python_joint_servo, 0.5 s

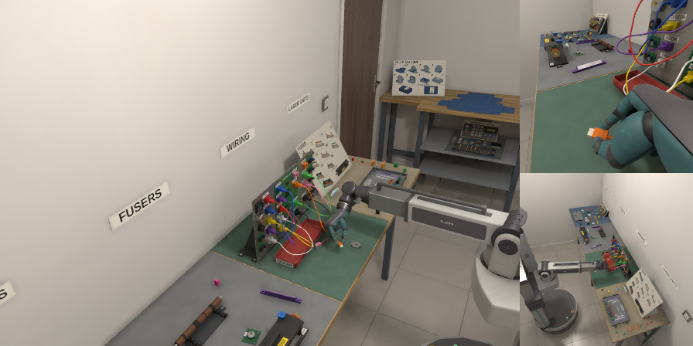R joints 20 86 137 51 -91 -43, 639 -29 908, -37 51 -78, 81 58 0, 0, tips 17 34 122, 16 61 122, 7 33 72, -8 29 66, -17 31 58. Torso joints 601. Base. Camera 397 1299 1964, 35 -81 -47, -93 -37 -6
arm.servo_j([0.341, 1.495, 0.137, 0.893, -1.593, -0.750])
arm.gripper.move(0.000)
arm.move_thumb(0.017, 0.034, 0.122)
arm.move_index(0.016, 0.061, 0.122)
arm.move_middle(0.007, 0.033, 0.072)
arm.move_ring(-0.008, 0.029, 0.066)
arm.move_little(-0.017, 0.031, 0.058)
torso.move(0.601)
base.move(0.000, 0.000, 0.000)

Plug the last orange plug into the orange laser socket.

arm.servo_j([0.382, 1.592, 0.087, 0.890, -1.428, -0.490])
arm.move_thumb(0.019, 0.044, 0.119)
arm.move_index(0.017, 0.052, 0.120)
arm.move_middle(0.007, 0.033, 0.070)
arm.move_ring(-0.008, 0.029, 0.064)
arm.move_little(-0.016, 0.031, 0.058)
